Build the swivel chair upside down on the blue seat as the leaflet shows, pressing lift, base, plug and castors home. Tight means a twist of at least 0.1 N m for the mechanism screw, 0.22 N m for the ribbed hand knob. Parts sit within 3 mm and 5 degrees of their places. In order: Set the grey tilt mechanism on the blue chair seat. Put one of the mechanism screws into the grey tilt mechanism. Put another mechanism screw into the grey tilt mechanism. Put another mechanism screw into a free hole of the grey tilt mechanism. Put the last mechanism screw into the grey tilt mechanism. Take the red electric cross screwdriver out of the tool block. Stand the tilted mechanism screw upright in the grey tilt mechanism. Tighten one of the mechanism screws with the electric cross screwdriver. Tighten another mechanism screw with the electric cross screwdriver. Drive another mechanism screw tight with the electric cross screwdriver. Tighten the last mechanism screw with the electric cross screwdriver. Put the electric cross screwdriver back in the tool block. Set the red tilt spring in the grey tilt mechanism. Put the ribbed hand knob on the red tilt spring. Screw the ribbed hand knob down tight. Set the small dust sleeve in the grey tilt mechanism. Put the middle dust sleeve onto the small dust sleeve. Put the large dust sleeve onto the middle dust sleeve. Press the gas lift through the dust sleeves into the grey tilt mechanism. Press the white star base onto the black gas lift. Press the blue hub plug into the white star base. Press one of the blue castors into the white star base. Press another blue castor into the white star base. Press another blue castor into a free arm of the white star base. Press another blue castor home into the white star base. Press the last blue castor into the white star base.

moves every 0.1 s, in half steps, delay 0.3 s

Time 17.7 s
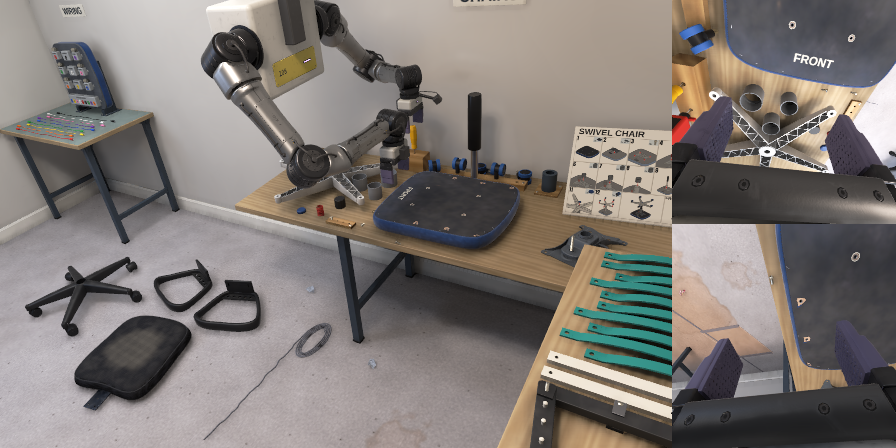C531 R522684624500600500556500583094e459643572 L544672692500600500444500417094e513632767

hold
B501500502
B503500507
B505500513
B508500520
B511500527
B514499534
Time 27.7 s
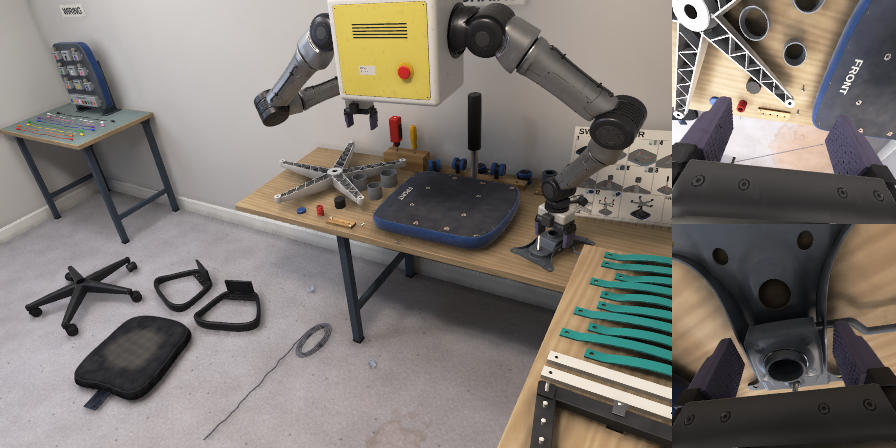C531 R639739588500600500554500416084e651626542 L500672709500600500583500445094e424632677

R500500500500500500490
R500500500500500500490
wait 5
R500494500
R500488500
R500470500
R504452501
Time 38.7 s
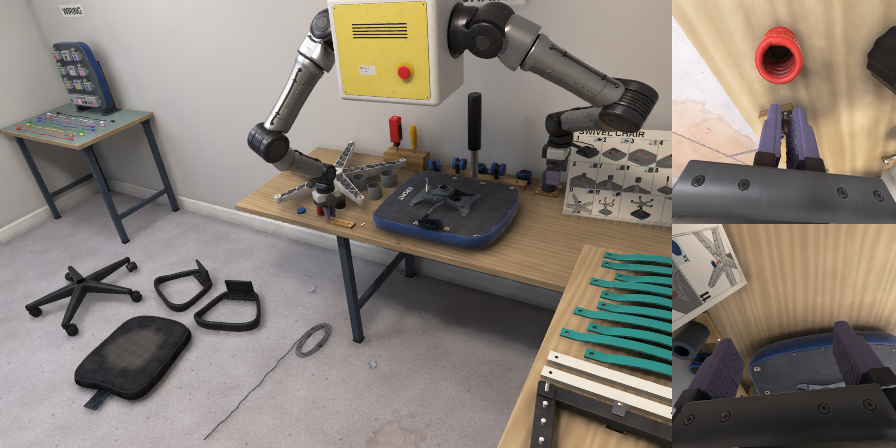C531 R650702621500600499446499416090e659619549 L460739669500600500590500544010e425638618

L584428523486536492500
L596434519486540492500
L603442513488544491500
L607452508489546489500
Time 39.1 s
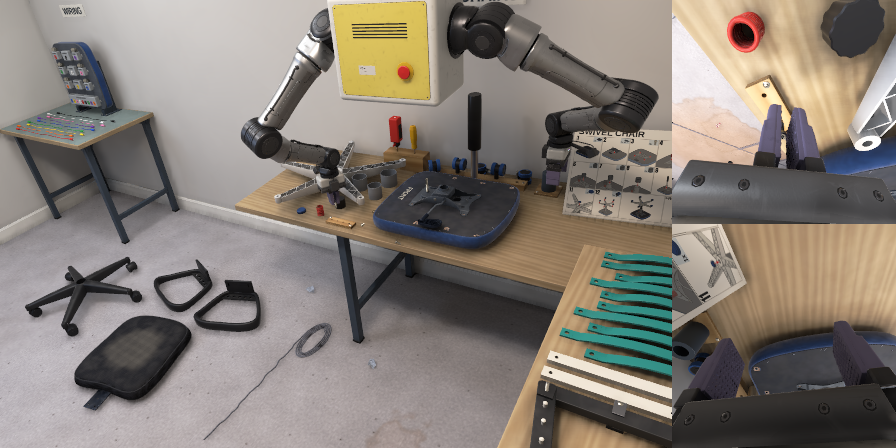C531 R650702621500600499446499416090e659619549 L472722673503600492597499525010e421637626

L609460507491544490500
L614468507493546491500
L616476506497548492500
L614482505499548491500
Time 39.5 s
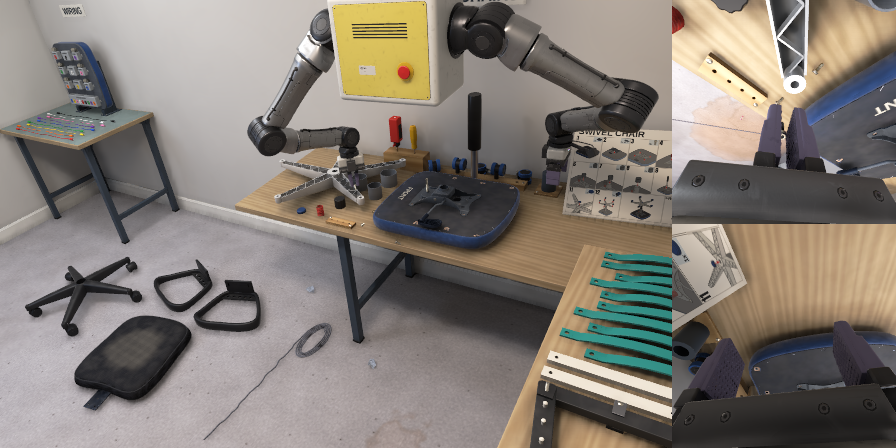C531 R650702621500600499446499416090e659619549 L496711675505598483599493491010e427644640

L614486505499548491500
L617490504500548494500
L620496503502550494500
L618500500505552493500
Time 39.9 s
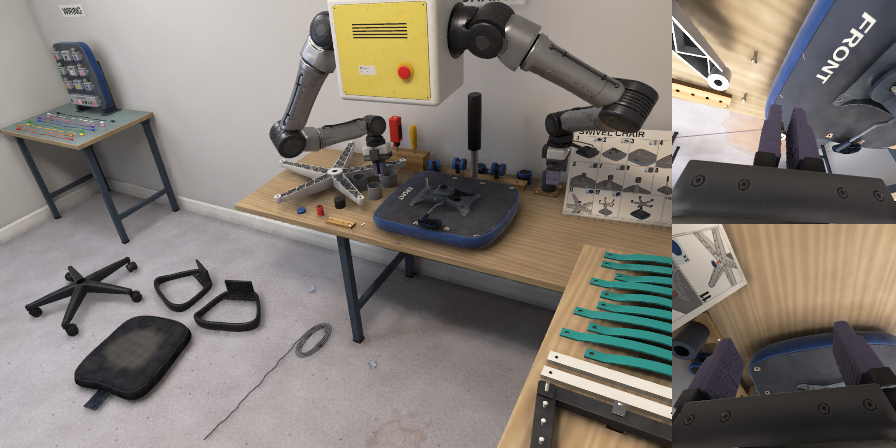C531 R650702621500600499446499416090e659619549 L521707676504598480589487456010e444654654

L616502497505554493500
L613504493506554496500
L614508490506556496500
L613512483506558496500
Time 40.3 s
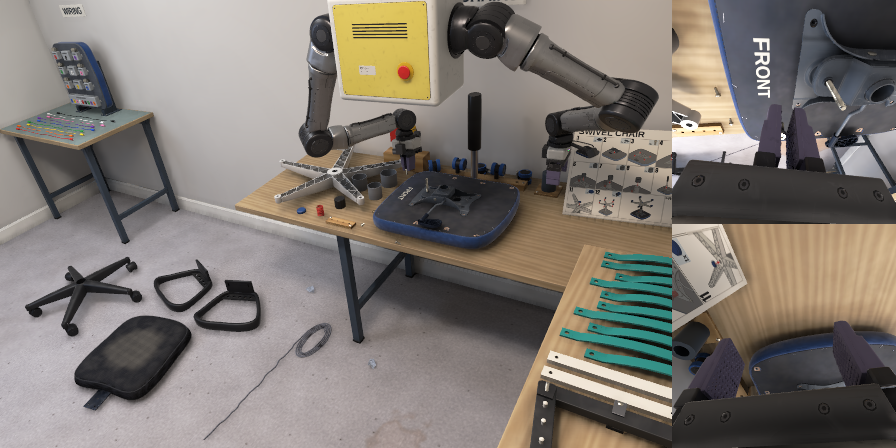C531 R650702621500600499446499416090e659619549 L544707676501598481568486428010e468660665

L608516477506558496500
L602518472507558494500
L595522467507560494500
L585526461507560494500
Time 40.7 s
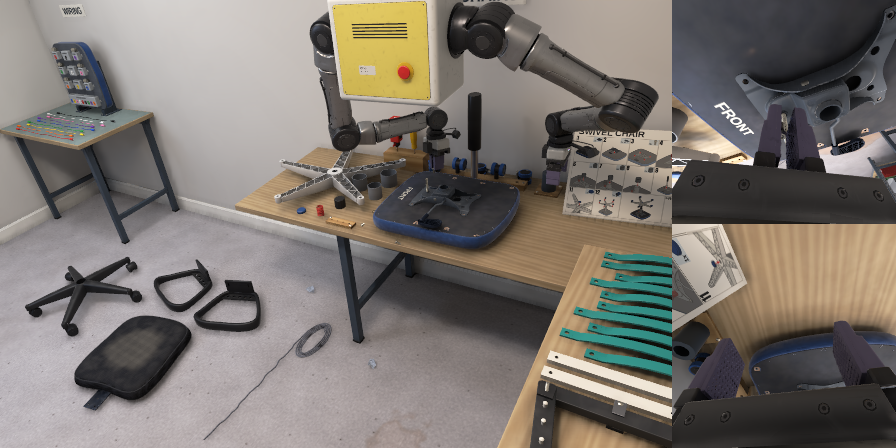C531 R650702621500600499446499416090e659619549 L572709673496599487525489404010e493659671

L574530454507558494500
L561536449507558494500
L549536448506556491500
L532532457505546493500
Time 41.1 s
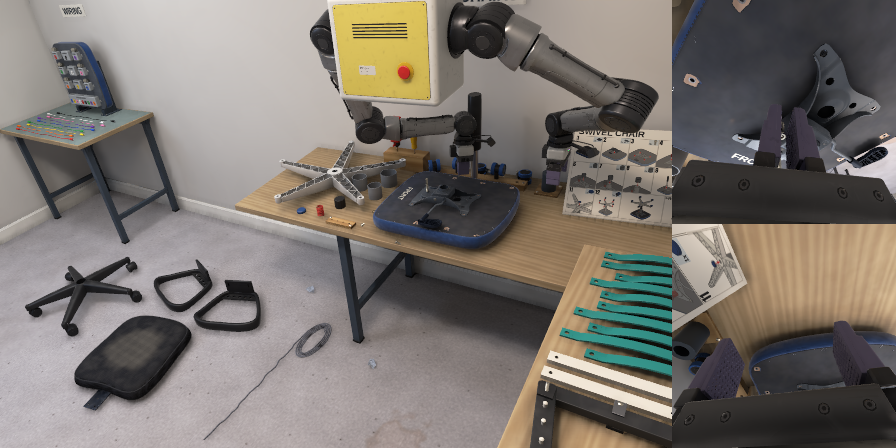C531 R650702621500600499446499416090e659619549 L589714666495600494484493401010e513655671

L518524471504532495500
L509512484501518496500
hold
hold
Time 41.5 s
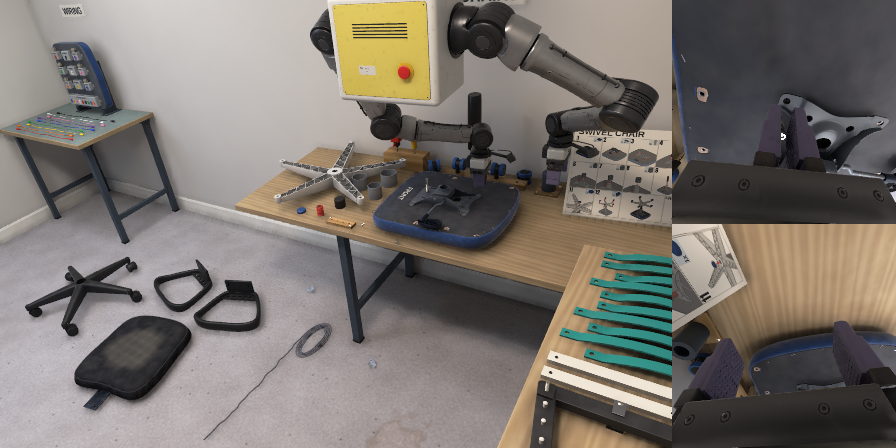C531 R650702621500600499446499416090e659619549 L599722655498600499448498414010e522653667

hold
L498508499
L498516499501498498500
L498516499
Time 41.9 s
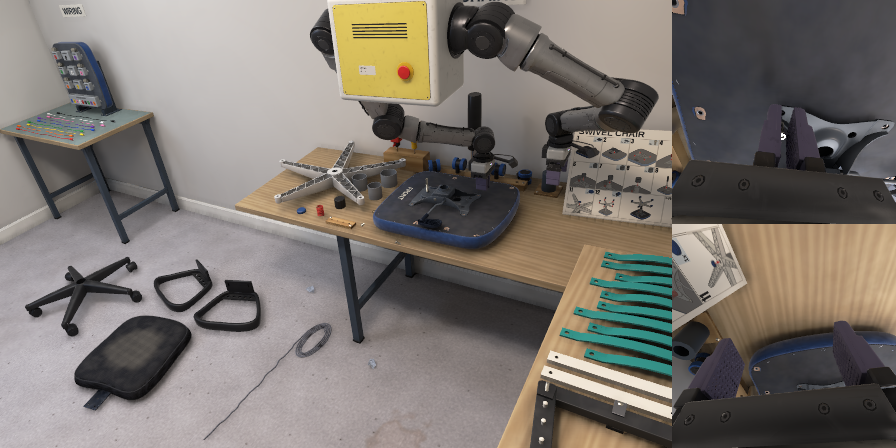C531 R650702621500600499446499416090e659619549 L599723654500600500444499417010e522653667

L498512499
L499506502
hold
hold
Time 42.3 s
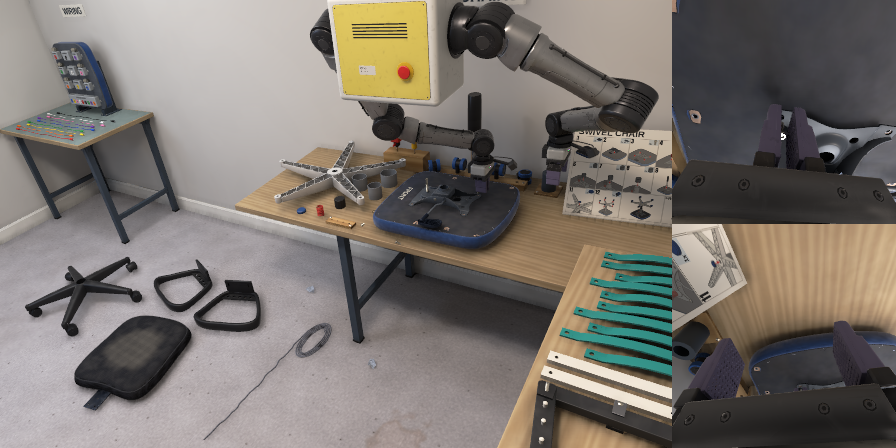C531 R650702621500600499446499416090e659619549 L599726654500600500445500417010e522654666

L500500500
hold
L500504500
L500506500
L500508500
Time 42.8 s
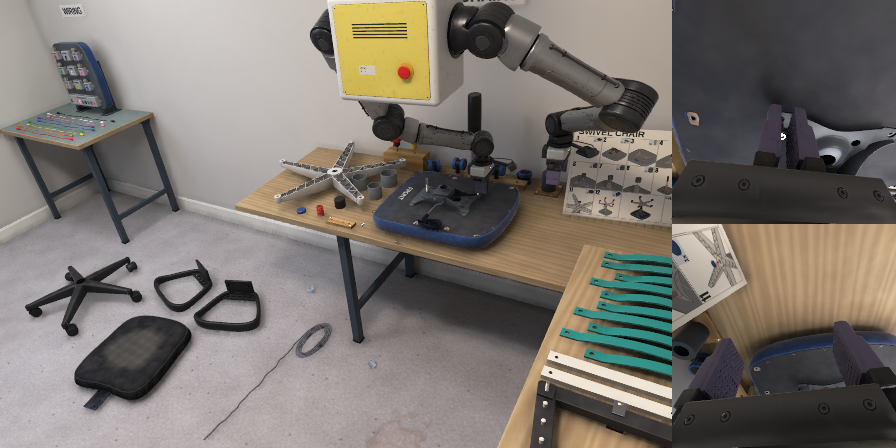C531 R650702621500600499446499416090e659619549 L599726654500600500445500417010e522654666

L502508501
L502510501500502500500
L500510500
L500510500
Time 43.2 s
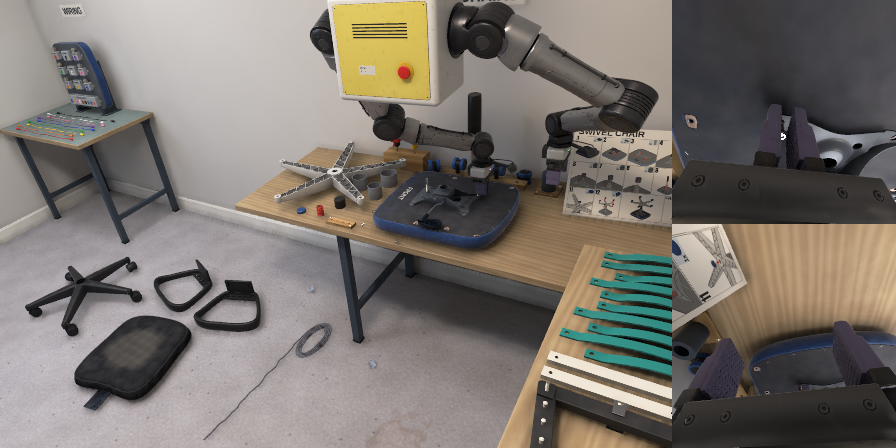C531 R650702621500600499446499416090e659619549 L599728654500600500445500417010e523653665

L501510498
L500508500502500501500
L500500500500500500500
hold
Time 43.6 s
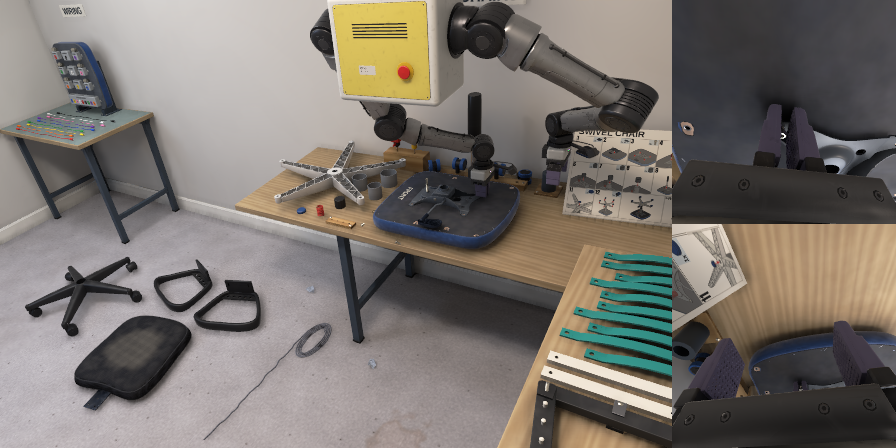C531 R650702621500600499446499416090e659619549 L599730654500600500444500417010e524653664

hold
hold
hold
hold
L500500500500500500510
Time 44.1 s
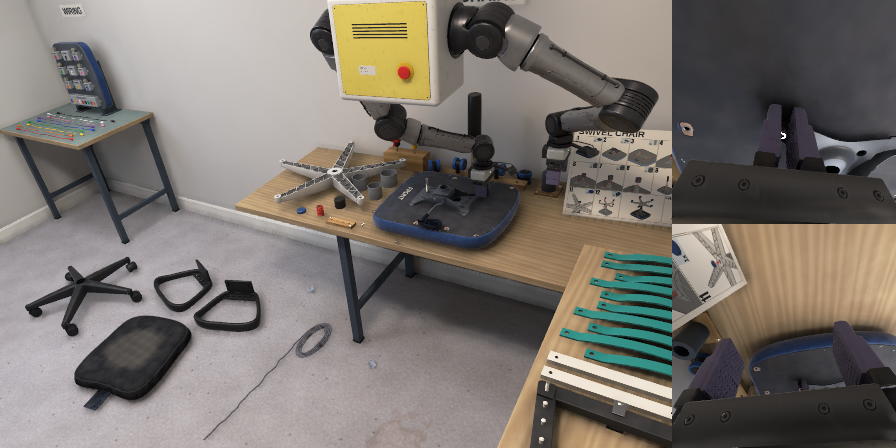C531 R650702621500600499446499416090e659619549 L599730654500600500444500417010e524653664

hold
hold
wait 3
L500496500
L498480499
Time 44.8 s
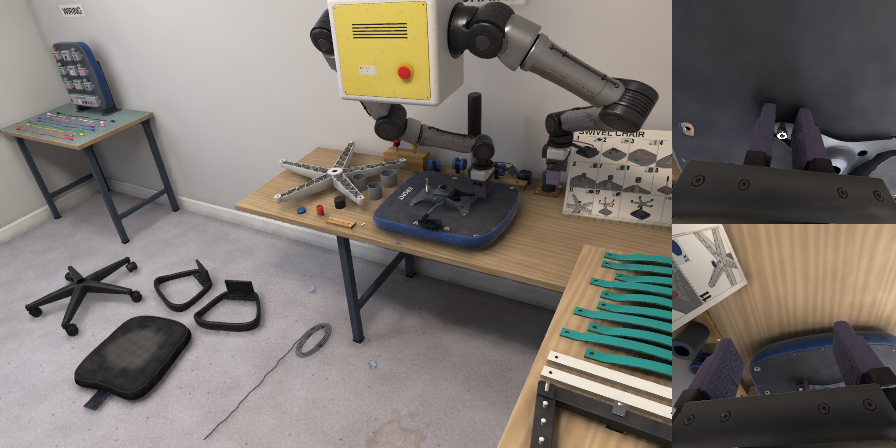C531 R650702621500600499446499416090e659619549 L599730654500600500444500417019e524653664

L496458500500500500511
L471440508500498500500
L444428516
L416430520500496500500
L402438523500496500500
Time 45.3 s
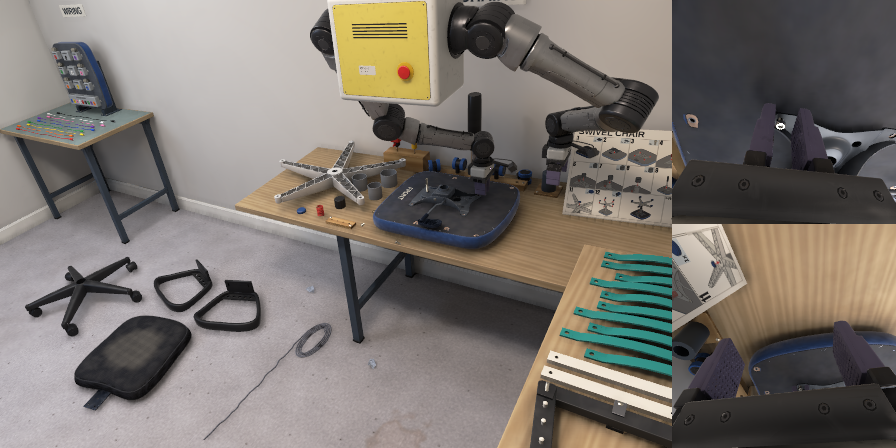C531 R650702621500600499446499416090e659619549 L598723654500600500444500417020e519654668

L393452524502496501500
L389464525502496501500
L386480526
L384494527500498500500
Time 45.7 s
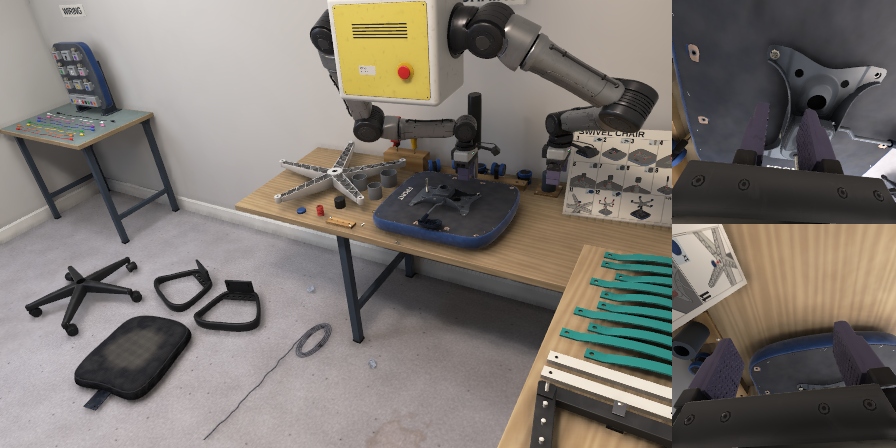C531 R650702621500600499446499416090e659619549 L580708659501600501446501416031e497657677

L384510527500496500500
L384522527
L388534526
L392542523499500502500
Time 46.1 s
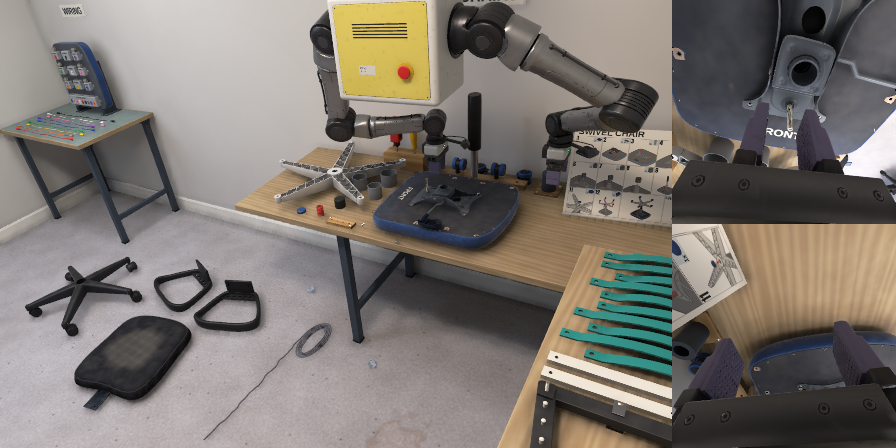C531 R650702621500600500446499416090e659619549 L555705665502600501448502414031e472654683

L393548520499498502500
L396552517
L398558513
L403560511499500502500
